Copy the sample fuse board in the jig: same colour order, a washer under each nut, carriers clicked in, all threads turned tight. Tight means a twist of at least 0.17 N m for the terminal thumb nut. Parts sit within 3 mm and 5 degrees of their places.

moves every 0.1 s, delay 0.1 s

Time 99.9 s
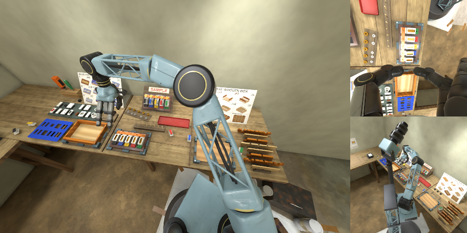C552 R409630365498599487487487402021t500477658i530623658m500521660r470625657e515555324 E535552

B500500479
R502500501 B500500470
B500500462
B500500455
R501501501 B500500448
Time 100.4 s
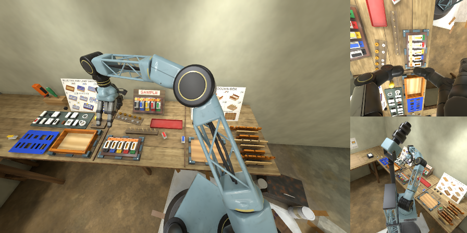C552 R410630365498599488487487402021t500477658i530624657m500521660r470625657e513555323 E535552

B500500442
B500500436
R501500500 B500500431
R502500500 B500500427
B500500425
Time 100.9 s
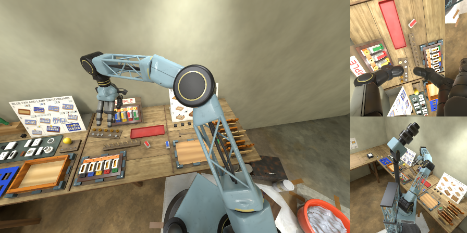C552 R410630366498599487487487402021t500477658i530624657m500521660r470625657e512555323 E535552

B500500423
B500500421
B500500421
B500500422
R500500499501501500500 B500500424
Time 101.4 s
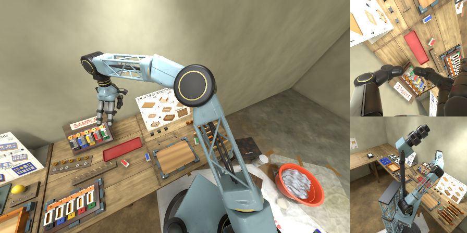C552 R410630366498599487487487402021t500477658i530624657m500521660r470625657e515555324 E535552

B500500427
B500500431
B500500436
B500500441
R500501499 B500500447
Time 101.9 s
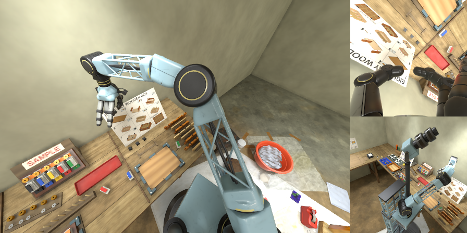C552 R410630366498599488486488402021t500477658i530624657m500521660r470625657e513554323 E535552

B500500455
R499501499 B500500463
B500500470
R499501499500499500500 B500500478
B500500487
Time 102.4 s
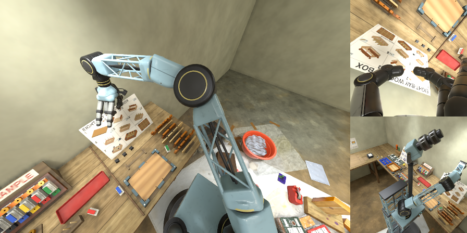C552 R410630366498599488487488402021t500477658i530624657m500521660r470625657e515554324 E535552

R499500498 B499500495
B494500500
B486500501
R500501499 B477500501
B468500501
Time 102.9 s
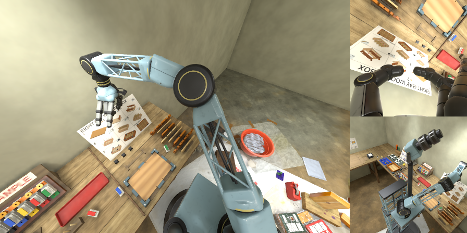C552 R409630365498599488487488402021t500477658i530624657m500521660r470625657e515554324 E535552

B460500500
B452500500
B446500500
B440500500
B435500500
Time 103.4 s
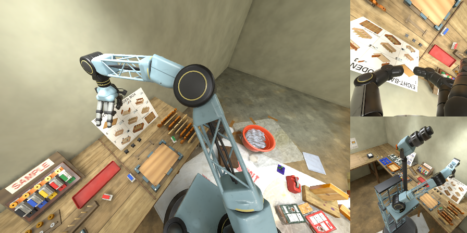C552 R409630365498599488487488402021t500477658i530624657m500521660r470625657e515554323 E535552

B432500500
B430500501
B429500500
B429500500
B431500500
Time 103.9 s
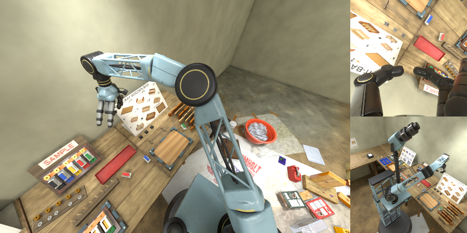C551 R410629366497599488487488402021t500477658i530624657m500521660r470625657e515554325 E535552

B433500500
B437500500
B442500500
B449500500
B455500500
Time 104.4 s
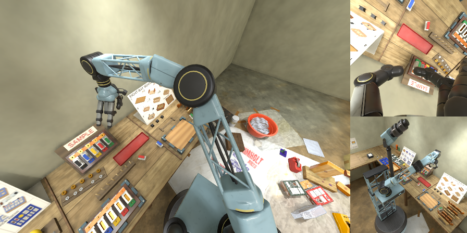C552 R410629366498599488487488402021t500477658i530624657m500521660r470625657e517554327 E535552

B463500501
B471500500
B480500500
B490500500
B497500503
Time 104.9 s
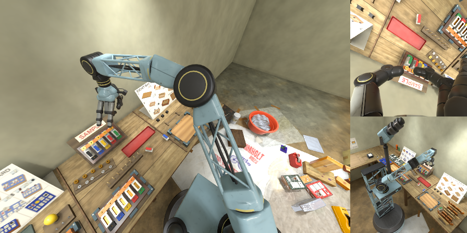C552 R410630366498599488487488402021t500477658i530624657m500521660r470625657e516554325 E535552

B500500510
B500500521
R499500499 B500500533
R499500499 B500500543
B501500552
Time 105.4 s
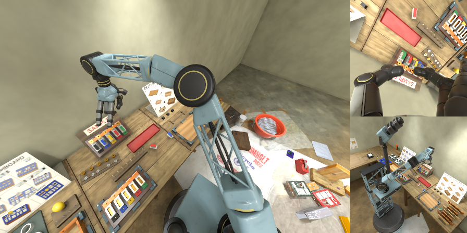C552 R410630366498599488487488402021t500477658i530624657m500521660r470625657e515554324 E535552

R500500500 B501500560
R500500500 B501500566
B500500571
R501500500 B500500574
B500500575
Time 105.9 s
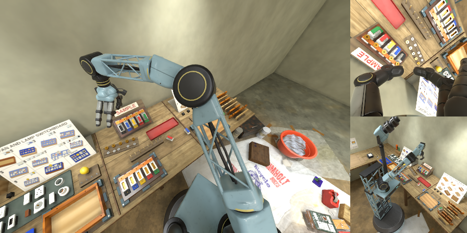C552 R409630366498599488487488402021t500477658i530624657m500521660r470625657e515554324 E535552

R501500500 B500500574
B500500571
B499500567
B499500562
R503500500 B500500554
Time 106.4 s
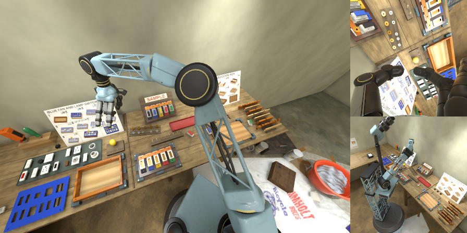C552 R410629364498599488487488402021t500477658i530624657m500521660r470625657e517553322 E535552

B500500545
R500503502 B500500536
B500500525
R504498500 B500500513
hold
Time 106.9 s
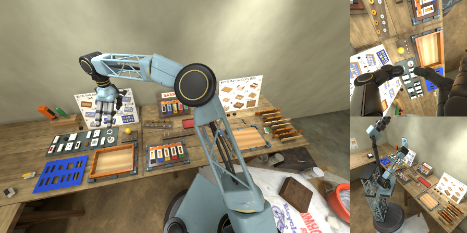C552 R410629364498599488487488402021t500477658i530624657m500521660r470625657e517553323 E535552

hold
hold
hold
hold
R507505501500503500500t500501500m500498500
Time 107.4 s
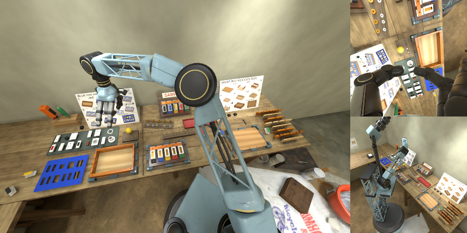C552 R410630365498599488487488402021t500477658i530624657m500521660r470625657e517553322 E535552

R516511503501507499500i500499501m500497499r500499501
R529520508501513499500i500501500m500499500r500500501
R539528511501518499500t500501500i500499500m500498499
R545533513501521498500i500500499m500501500
R548536513501523498500
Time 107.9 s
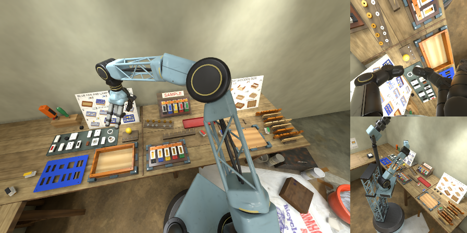C552 R423640369498599490465490407018t500477658i530623659m500519660r470624657e525550323 E535552

R548536513501523498500i500505496m500501500r500501499
R549536513502523499500i500505496
R549537513502523499500
R550537514501523499500
R549537514501523499500
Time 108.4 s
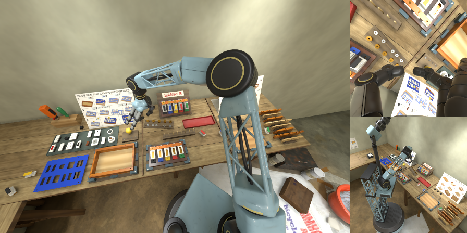C552 R449660377497600494429494430019t500478658i530624657m500520660r470623658e540545323 E535552

R549537513501523499500
R549536513502523499500
R549536513502523499500
R547536513501522499500
R544535512501521500500
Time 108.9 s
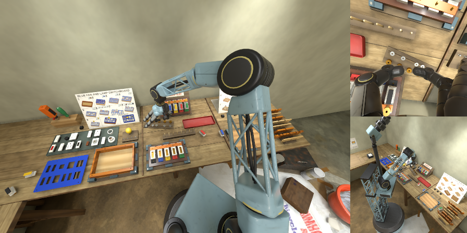C552 R474680385497600497406496467019t500478658i530625657m500520660r470623658e549544325 E535552

R535533510502517500500
R525531506501511500500
R512526503501506500500
R506521501
R502513499
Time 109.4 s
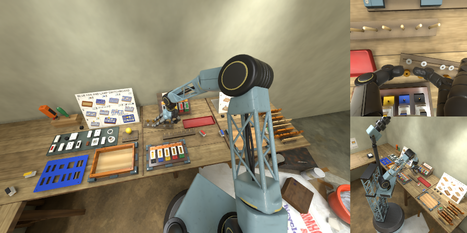C552 R488698389496600499401496490019t500478658i530625657m500520660r470623658e552550329 E535552

R501506499
R501502500
hold
R500500499
hold
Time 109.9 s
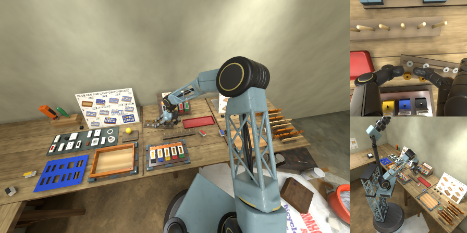C552 R488700389496600500401496490019t500478658i530625657m500520660r470623658e551551330 E535552

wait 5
R501499499
hold
hold
hold
R499502500500503499500
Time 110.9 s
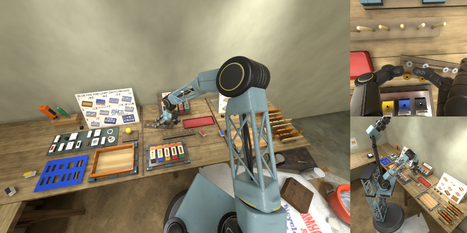C552 R488699389496600500401496490019t500478658i530625657m500520660r470623658e551551330 E535552

R498505500500505499500
R498510500500504500500
R500514500500503500500
R501512500
R499507499
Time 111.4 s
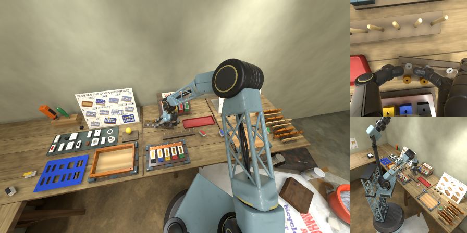C552 R487705389497600499400497496019t500478658i530625657m500520660r470623658e548554331 E535552

R500502499
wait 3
R501500499
R501501499
hold
R501501500t500502500m500499500
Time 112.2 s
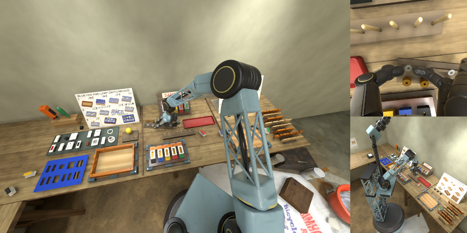C552 R487706389497600500400497496019t500478658i530625657m500520660r470623658e548554332 E535552

Rt500505500m500495500
hold
Rt500504500m500495500
Rt500504500m500495500
Rm500495500
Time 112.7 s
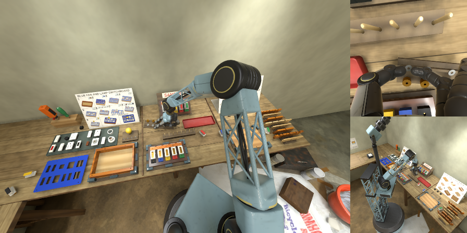C552 R487706389497600500400497496009t500482658i530625657m500515660r470623658e548554332 E535552

Rt500504500m500495500
Rt500504500m500495500
R500500499t500504499m500496500
Rt500505499
R501501499t500500499m500499500
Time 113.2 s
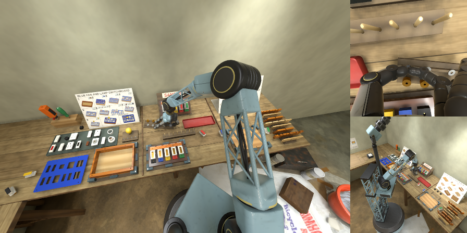C552 R487706389497600500400497496000t500488658i530625657m500508660r470623658e548554332 E535552

R501501500t500501499i500498502m500497498r500499501
Rt500501499i500495504m500496498r500497503
Rt500503498i500493506m500494497r500495504
Ri500493506r500492507
Rt500503498i500493505r500493506
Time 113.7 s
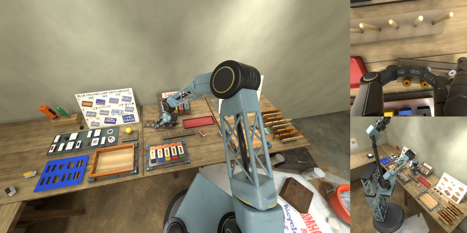C552 R487706389497600500400497496000t500488657i530619662m500507659r470618663e548555332 E535552

R501499499t500501499i500497502m500499498r500497502
R501498499t500495500i500504496m500506500r500505496
Rt500491501i500510492m500512501r500506495
Ri500509493m500511501r500507494
Rr500506495
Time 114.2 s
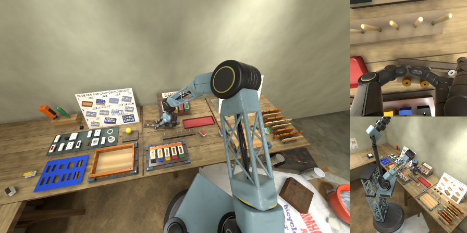C552 R487706389497600500400497496009t500482658i530622659m500514660r470618663e548554332 E535552

Rt500497500r500506495
R500499500
R500494500r500502498
R501489499
R501486499
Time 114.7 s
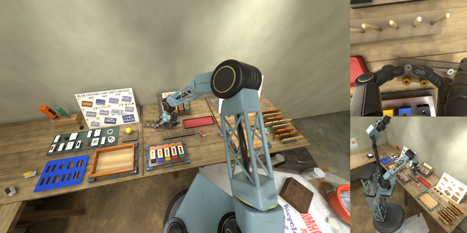C552 R487704389497600500400497496017t500479658i530625657m500519660r470624658e548554331 E535552

R501487499500499501500r500502498
R500491499r500503497
R501495500
R500497500
hold
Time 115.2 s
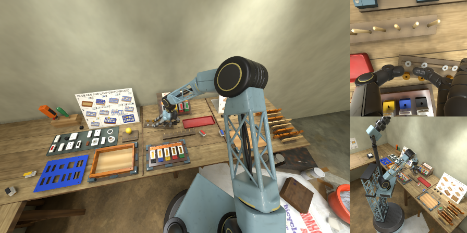C552 R487699389496600500400496495018t500478658i530625657m500519660r470622659e550551329 E535552

hold
R501500499
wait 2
R501505500
R500510500501501500500
R500513499
R500512499
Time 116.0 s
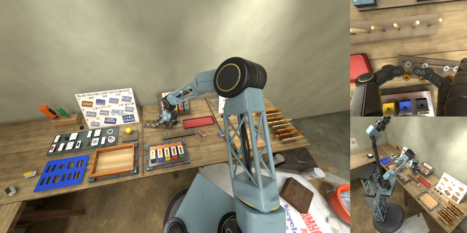C552 R487701389496600500400496496018t500478658i530625657m500519660r470622659e549552330 E535552

R501509499
R501505499
R501502499
hold
hold
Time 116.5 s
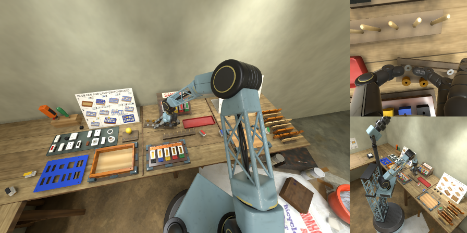C552 R487705389496600500400496496018t500478658i530625657m500519660r470622659e548554331 E535552

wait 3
R501501500
hold
Rt500504500m500496500r500502498
R500500499t500505500m500495500
Rt500505500m500495500
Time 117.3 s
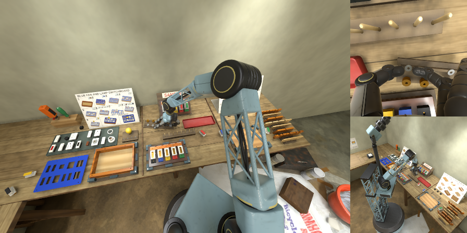C552 R487706389496600500400496496016t500479658i530625657m500519660r470622659e548554332 E535552

Rt500504500m500495500r500503497
Rt500503500m500495500
Rt500504500m500495500
Rt500504500m500495500
Rt500504500m500496500
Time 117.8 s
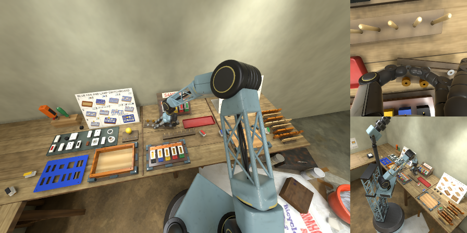C552 R487706389496600501400496496003t500485658i530625657m500511660r470621660e548554332 E535552

R501500500t500505500
Rt500500499m500498499
Rt500502499i500498502m500496498r500502498
Rt500501498i500495504r500499500
Ri500494505m500496498r500498501
